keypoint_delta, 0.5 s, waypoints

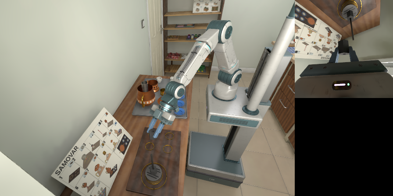R -21 541 436, -51 71 -48, 68 0 -73, 31. Camera 827, -5 61 79, 100 8 0

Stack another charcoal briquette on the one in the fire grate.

R485510434528498467488498514
